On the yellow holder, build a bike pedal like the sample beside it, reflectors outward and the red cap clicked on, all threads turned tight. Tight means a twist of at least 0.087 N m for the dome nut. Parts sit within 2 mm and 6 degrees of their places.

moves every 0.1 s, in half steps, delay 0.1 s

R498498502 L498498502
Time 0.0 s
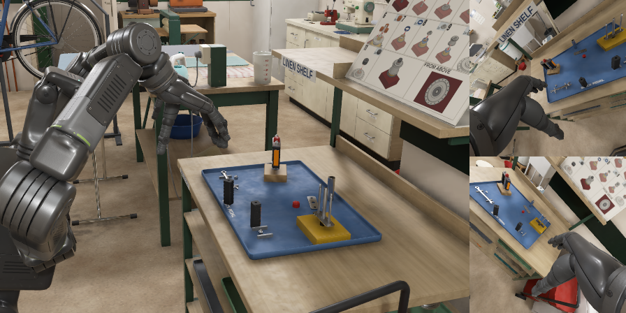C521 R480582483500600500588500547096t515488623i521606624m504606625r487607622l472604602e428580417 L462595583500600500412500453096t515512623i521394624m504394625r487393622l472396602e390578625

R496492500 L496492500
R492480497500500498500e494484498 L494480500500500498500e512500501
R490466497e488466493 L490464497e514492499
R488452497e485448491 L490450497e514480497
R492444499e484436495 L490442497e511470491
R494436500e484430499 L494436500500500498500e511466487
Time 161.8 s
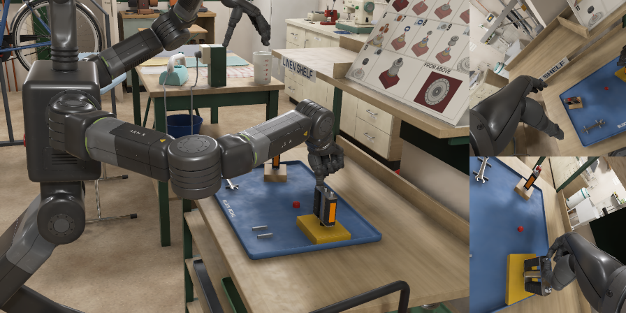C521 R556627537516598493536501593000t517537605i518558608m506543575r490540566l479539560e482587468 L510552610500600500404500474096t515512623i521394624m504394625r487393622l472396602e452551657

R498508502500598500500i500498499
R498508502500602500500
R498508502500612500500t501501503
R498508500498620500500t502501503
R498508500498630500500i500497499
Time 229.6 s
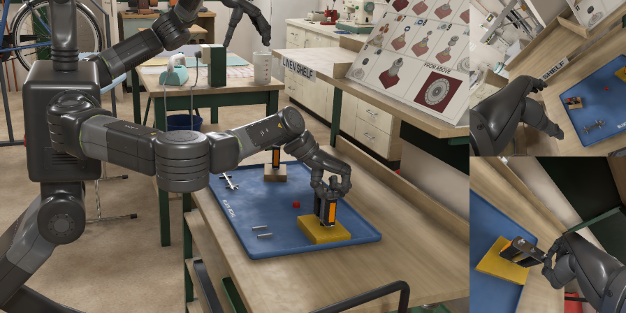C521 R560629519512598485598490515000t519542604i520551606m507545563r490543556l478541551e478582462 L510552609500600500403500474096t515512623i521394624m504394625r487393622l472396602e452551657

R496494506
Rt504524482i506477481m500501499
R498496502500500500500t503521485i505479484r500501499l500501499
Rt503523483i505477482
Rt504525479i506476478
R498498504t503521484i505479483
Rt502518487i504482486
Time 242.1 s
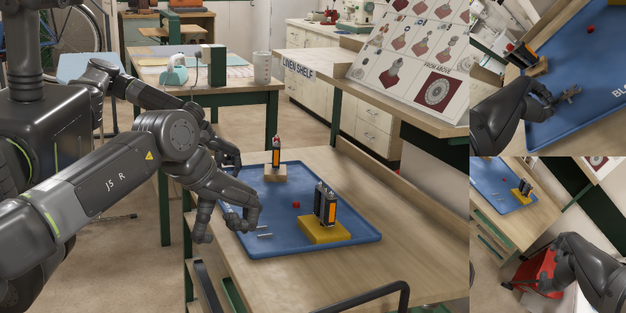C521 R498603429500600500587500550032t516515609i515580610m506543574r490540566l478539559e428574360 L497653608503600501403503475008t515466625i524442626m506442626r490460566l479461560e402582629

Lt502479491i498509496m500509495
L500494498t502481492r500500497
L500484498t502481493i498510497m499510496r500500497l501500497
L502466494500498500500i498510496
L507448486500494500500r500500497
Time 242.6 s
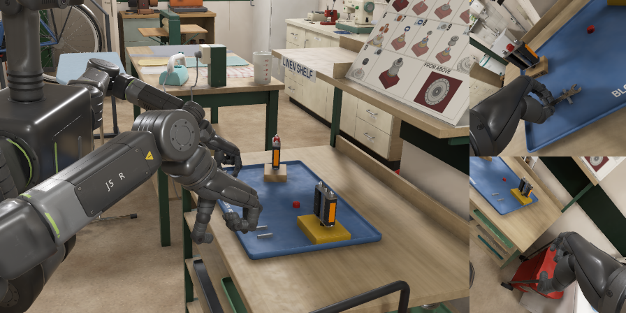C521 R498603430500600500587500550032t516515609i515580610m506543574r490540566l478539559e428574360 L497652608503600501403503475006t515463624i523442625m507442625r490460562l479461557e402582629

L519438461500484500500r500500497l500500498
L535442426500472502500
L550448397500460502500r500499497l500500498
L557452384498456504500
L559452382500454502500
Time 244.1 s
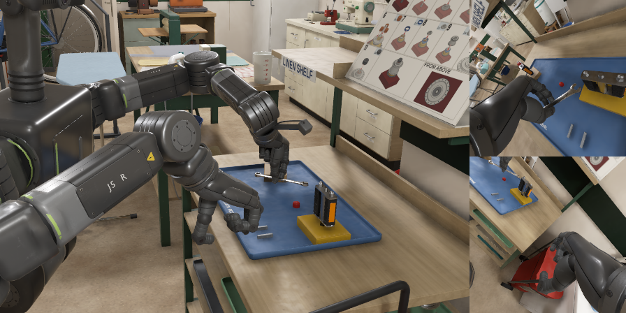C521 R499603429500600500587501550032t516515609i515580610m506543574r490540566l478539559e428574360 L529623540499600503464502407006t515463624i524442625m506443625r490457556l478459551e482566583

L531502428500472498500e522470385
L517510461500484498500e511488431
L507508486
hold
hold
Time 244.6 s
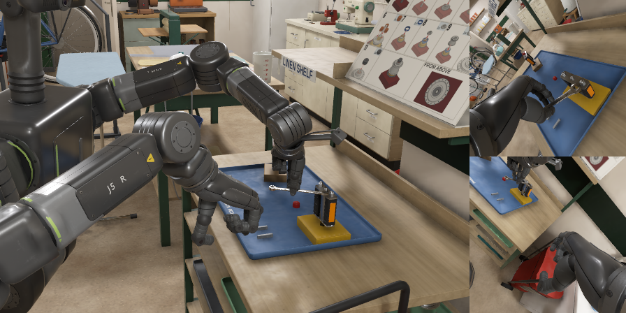C521 R499603429500600500587500550032t516515609i515580610m506543574r490540566l478539559e428574360 L536623524500600505485504401006t515463624i524442625m506443625r490457556l478459551e487559559

hold
hold
hold
hold
L496498504
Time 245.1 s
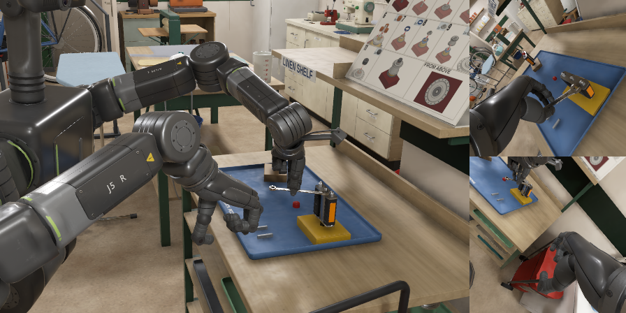C521 R499603429500600500587500550032t516515609i515580610m506543574r490540566l478539559e428574360 L537623524500600504485504401006t515463624i524442625m506443625r490457556l478459551e487559559

L496498506t501481493l500499500
L496498506
hold
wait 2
L500502502500498498500
L502508502500498496500e501496492
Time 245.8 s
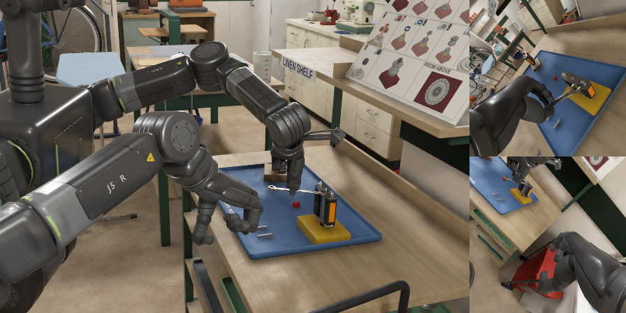C521 R499603429500600500587500550032t516515609i515580610m506543574r490540566l478539559e428574360 L536624525500600504485504401006t515463624i524443625m506443625r490457556l478458551e487559560

L502510502502500494500e499488486
L502506500e497484486
L502504500
L504500502500500498500
L502500504
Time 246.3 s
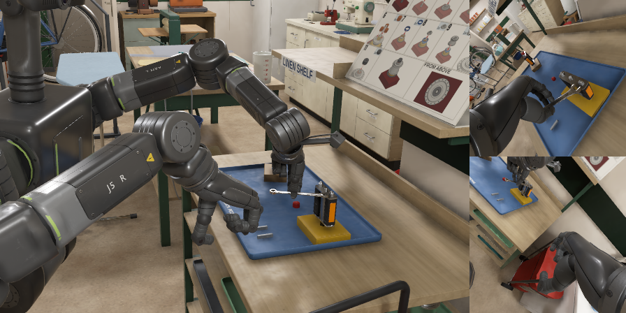C521 R499603429500600500587500550032t516515609i515580610m506543574r490540566l478539559e428574360 L537625525503600505485506401006t515463624i524443625m506443625r490457556l478458551e487557557

hold
hold
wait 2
L500498502
L502498504
L504498504
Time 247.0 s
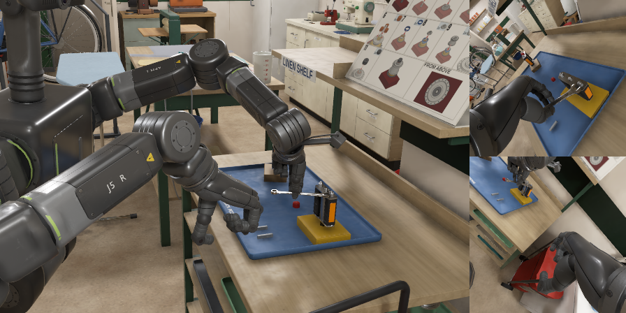C521 R499603429500600500587500550032t516515609i515580610m506543574r490540566l478539559e428574360 L538626525503600506485506401006t515463624i524443625m506443625r490457556l478458551e487557557

hold
L502498502
L502496502
L504496502
L504496502
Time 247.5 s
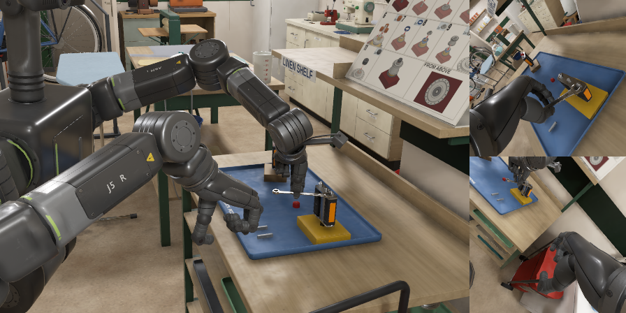C521 R499603429500600500587500550032t516515609i515580610m506543574r490540566l478539559e428574360 L539626525503600506485506401006t515464624i524443625m506443625r490457556l478458551e487558557

L504498502
L504498502
L506498504
L506498504
hold
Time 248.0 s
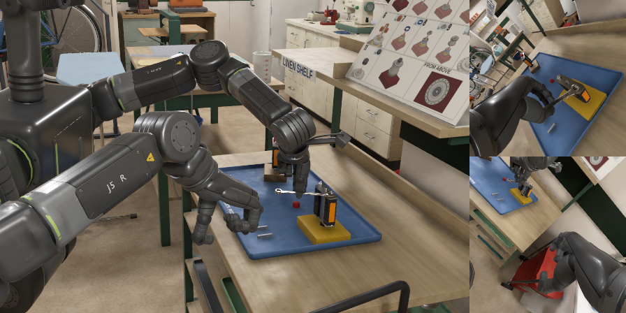C521 R499603429500600500587500550032t516515609i515580610m506543574r490540566l478539559e428574360 L540626525503600506485506401006t515464624i524443625m506443625r490457556l478458551e487558556

hold
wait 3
L498498506500506498500
L499498508500512498500
L499498512500516500500
L499498512500516500500
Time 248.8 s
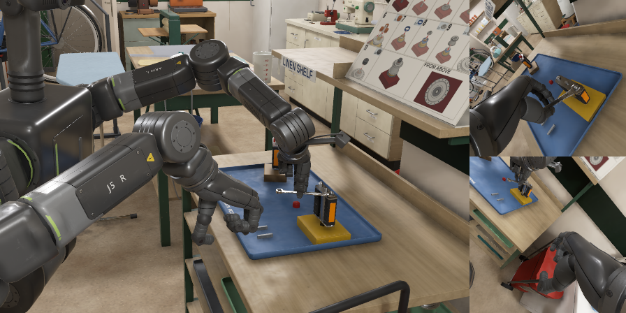C521 R499603429500600500587500550032t516515609i515580610m506543574r490540566l478539559e428574360 L541626526504600506482506402006t515464624i524443625m506443625r490457556l478458551e487558558

L501498514500516500500
L501498512500516500500
L501498514500516500500
L501498516500514500500
hold
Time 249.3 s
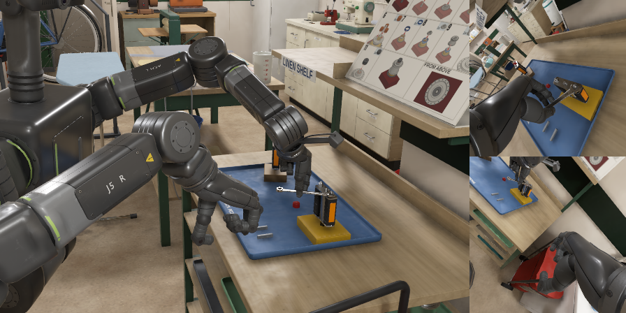C521 R499603429500600500587500550032t516515609i515580610m506543574r490540566l478539559e428574360 L541626527504600505469506405006t515465625i523443625m506444625r490457556l478458551e486557562

L501496512500504500500t500479492m500505497
hold
hold
hold
L500498504502488498500
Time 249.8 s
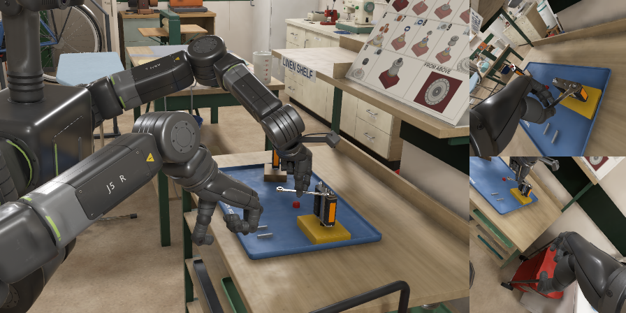C521 R499603429500600500587500550032t516515609i515580610m506543574r490540566l478539559e428574360 L541626528504600504464506407006t516466625i523444625m506446624r490457556l478458551e486556564

L498498498502478498500
L497498492500472500500
L495498490500474500500
L491498491500482500500e504502478
L484496495e499492490
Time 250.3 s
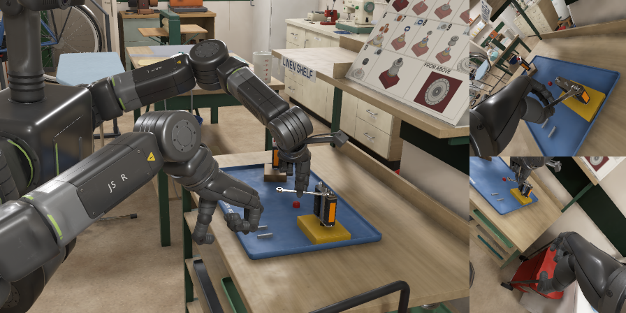C521 R499603429500600500587500550032t516515609i515580610m506543574r490540566l478539559e428574360 L541626526504600506480506402006t515464624i523444625m506443625r490457556l478458551e487558559

L478488498500496500500
L476484502500500500500
L477482514500506500500
L482484531500514500500
L486488549500522500500m499509496
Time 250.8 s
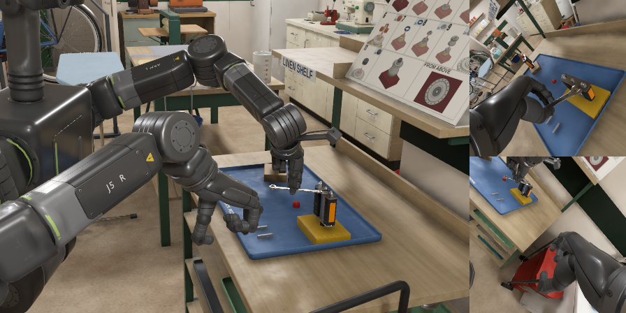C521 R499603429500600500587500550032t516515609i515580610m506543574r490540566l478539559e428574360 L536623527504600506480507402006t514464624i523443625m506443625r490457556l478458551e486555560

L492496562500528500500
L493498568500530500500
L495500568500530500500
L495500566500530500500e467492570
L496500560500528500500
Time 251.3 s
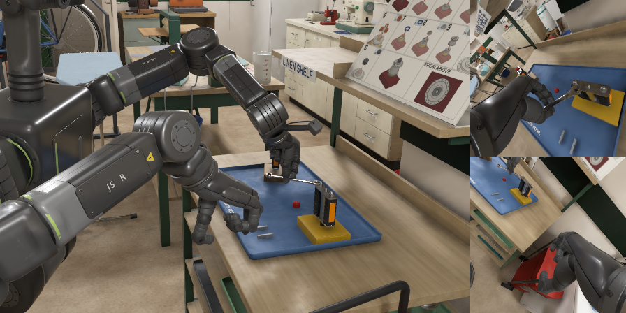C521 R499603429500600500587500550032t516515609i515580610m506543574r490540566l478539559e428574360 L535623541505600505459507409006t514464624i523443625m506443625r490457556l478458551e481553576

L495498540500518500500
Lt503480493
hold
hold
hold
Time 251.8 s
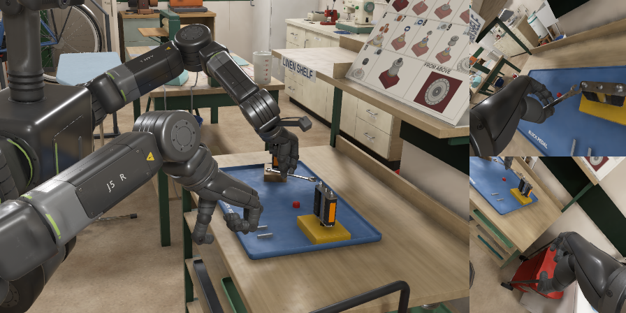C521 R499603429500600500587500550032t516515609i515580610m506543574r490540566l478539559e428574360 L534623548505600504449506414006t514464624i523443625m506443625r490457556l478458551e476552585

L498498502
hold
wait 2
L500504500
L502510500500498502500
L502512498
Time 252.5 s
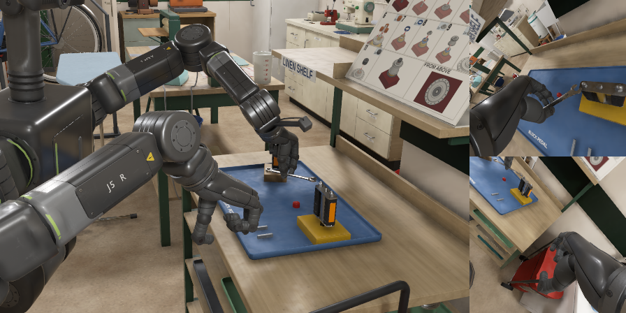C521 R499603429500600500587500550032t516515609i515580610m506543574r490540566l478539559e428574360 L535623547505600504450507414006t515464624i524443625m506443625r490457556l478458551e476552585

L502510498498498502500
L502504498
L504502500
hold
L500498500
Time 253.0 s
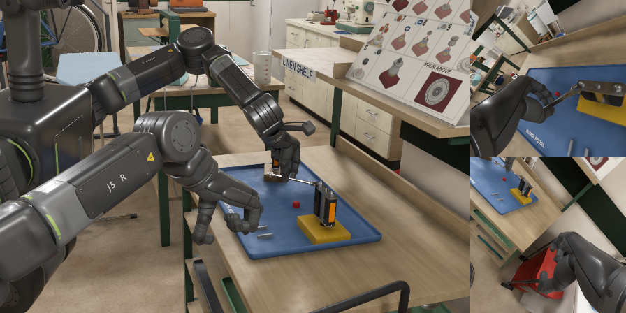C521 R499603429500600500587500550032t516515609i515580610m506543574r490540566l478539559e428574360 L536625547504600504451505413006t515464624i524443625m506443625r490457556l478458551e477554584

hold
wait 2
L498498500500498500500
L500498498
L500498498500496500500
hold
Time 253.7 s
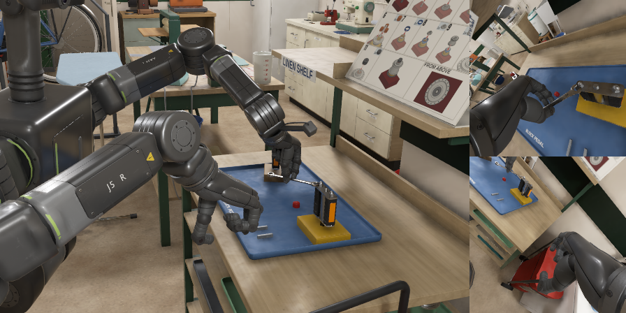C521 R499603429500600500587500550032t516515609i515580610m506543574r490540566l478539559e428574360 L536625546504600504451505413006t515464624i524443625m506443625r490457556l478458551e478554584

L500498500
hold
L502498500
L502498500
L504498500
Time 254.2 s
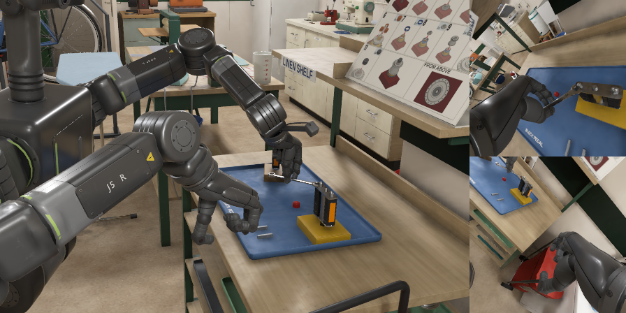C521 R499603429500600500587500550032t516515609i515580610m506543574r490540566l478539559e428574360 L537626546504600504452505412006t515464624i524443625m506443625r490457556l478458551e478554583

L504498500
L504498500
L504498498
L504496498t504480492
L504496498
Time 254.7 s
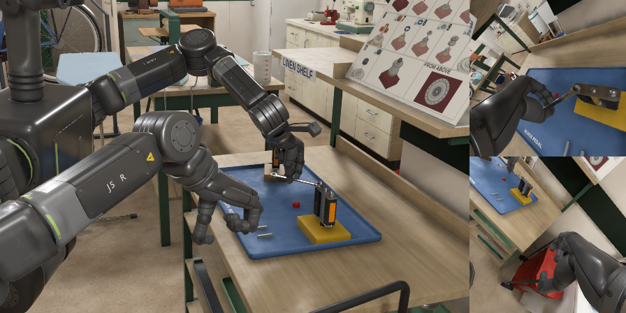C521 R499603429500600500587500550032t516515609i515580610m506543574r490540566l478539559e428574360 L538626546504600504452505412006t515464624i524443625m506443625r490457556l478458551e479554582

hold
L500498502
L500498502
hold
hold
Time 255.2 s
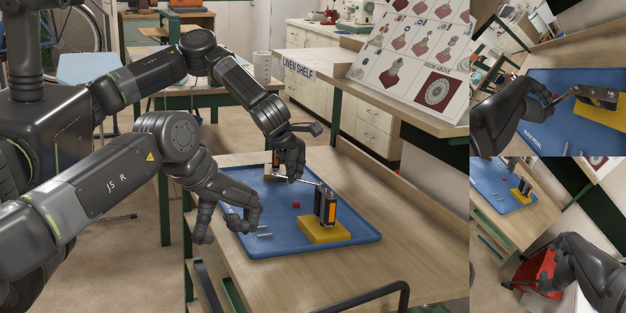C521 R499603429500600500587500550032t516515609i515580610m506543574r490540566l478539559e428574360 L539625546504600504452505412006t515464624i524443625m506443625r490457556l478458551e479555582

hold
L502498504500506500500
L503498508500512500500
L503498512500516500500
L503498510500516500500
L503498510500516500500
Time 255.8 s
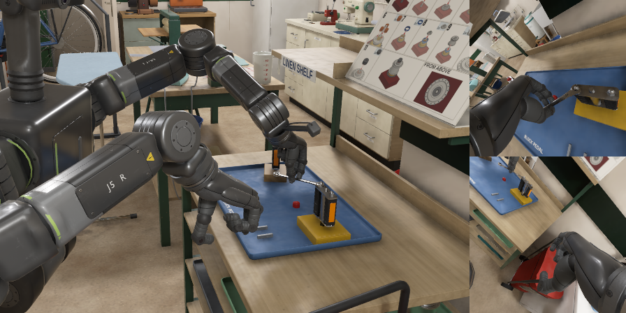C521 R499603429500600500587500550032t516515609i515580610m506543574r490540566l478539559e428574360 L539625547504600504446505416006t515464624i524443625m506443625r490457556l478458551e478555583

L503498508500514500500m500508497
L503498508500510498500
hold
hold
hold
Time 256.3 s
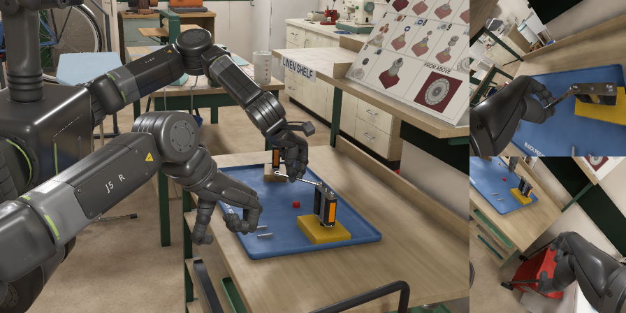C521 R498603429500600500587500550032t516515609i515580610m506543574r490540566l478539559e428574360 L540626548504600503439505421006t516465624i523444625m506444625r490457556l478458551e476555586

hold
L498498500500488500500e505492484
L494498494500478500500
L491498491500476500500t501479492m499506497
L486496493500482500500
L482496499500490500500
L473494506
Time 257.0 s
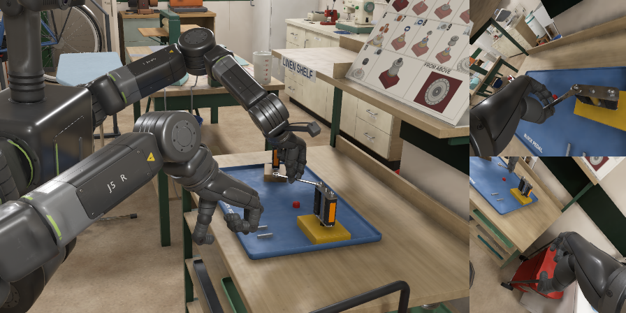C521 R499603429500600500587500550032t516515609i515580610m506543574r490540566l478539559e428574360 L539625546504600504449505414006t515464624i523443625m506443625r490457556l478458551e478554583

L465494516500502500500
L458496527500508500500
L450508553500520500500
L446520580500532502500e434532608
L439532602500540502500e408562636
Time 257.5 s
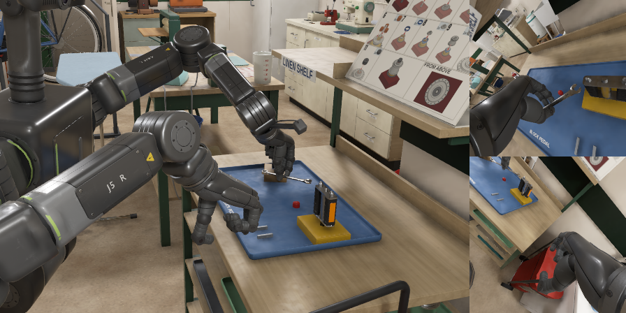C521 R499603429500600500587500550032t516515609i515580610m506543574r490540566l478539559e428574360 L532625549504600504448506415006t515464624i524443625m506443625r490457556l478458551e473554590

L434536610500544500500e384584640
L430538613500544500500e360590628
L430536613500542500500e340590611
L432536613500542500500
L432538611500542500500
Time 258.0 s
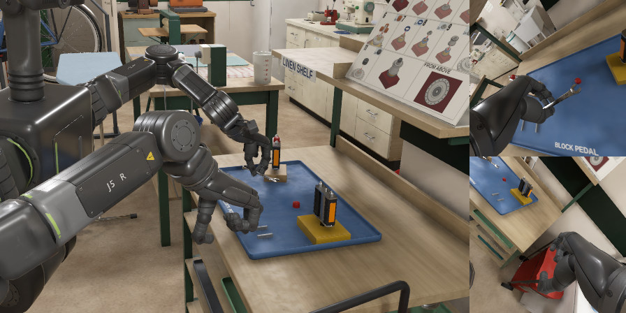C521 R499603430500600500587500550032t516515609i515580610m506543574r490540566l478539559e428574360 L516634576504600502420505440006t515464624i524443625m506443625r490457556l478458551e445571621

L432536613500540498500
L432536609500536498500e327574512
L441536598502528500500e358550498
L454538577502522500500e403530489
L475544544502514500500
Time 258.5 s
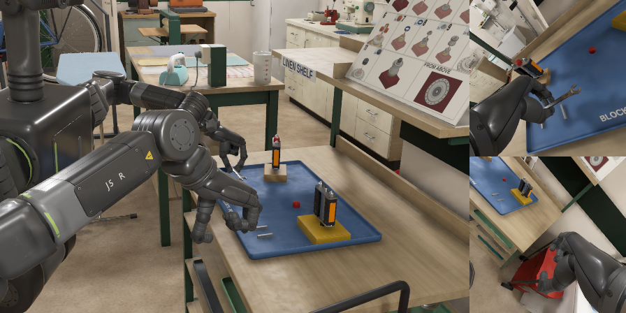C521 R498602430500600500587500550032t516515609i515580610m506543574r490540566l478539559e428574360 L500643602506600501406506467006t515464624i524443625m506443625r490457556l478458551e404590629

L489550519
L498538504
L500522500
L502506498
L500504498
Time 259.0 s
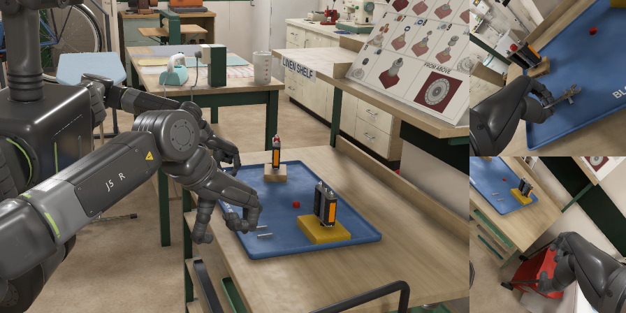C521 R498603430500600500587500550032t516515609i515580610m506543574r490540566l478539559e428574360 L497652608506600501404506473006t515464624i524443625m506443625r490457556l478458551e397592628

hold
hold
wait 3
L502498496
hold
L502498496500502500500
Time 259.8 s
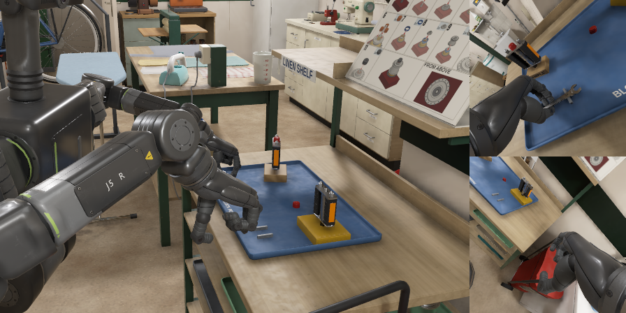C521 R498603430500600500587500550032t516515609i515580610m506543574r490540566l478539559e428574360 L497653608506600501404506472006t515464624i524443625m506443625r490457556l478458551e398592628

hold
hold
Lt503484494i499507497m500506497
Lt501494498i500503499m500503499
Lt500501500i500499500m500499500
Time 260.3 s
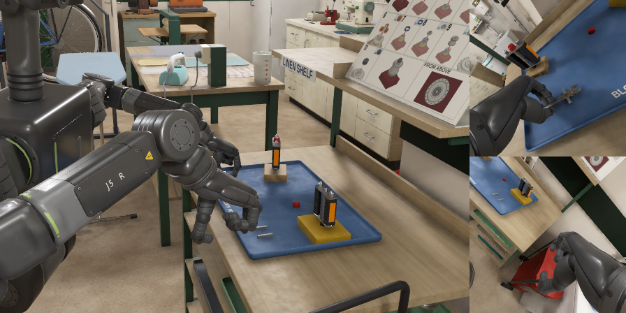C521 R498603430500600500587500550032t516515609i515580610m506543574r490540566l478539559e428574360 L497653608506600501404506473006t515464624i524443625m506443625r490457556l478458551e398592628

Lm500499500
Lt500501500i499498500m500498500
Lt500502500i500498500m500498500
Lt500505500i500495500m500495500r500500501l500500501
Lt500508500i500492500m500492500r500503503l501502503
Lt500506500r500502506l501503504
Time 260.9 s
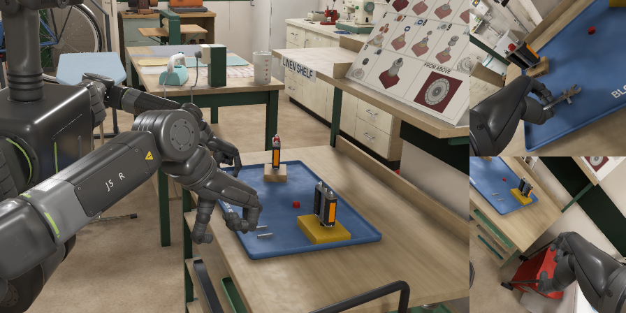C521 R498603430500600500587500550032t516515609i515580610m506543574r490540566l478539559e428574360 L497653608506600501404506473013t515468624i524440625m506439626r490457556l478458551e398592628

Li500496500r500501504l500501504
Lr500500503l500500502
Lr500500502l501500502
Lr500500502l501500502
L500500498r500500502
Lr500500502l500500502
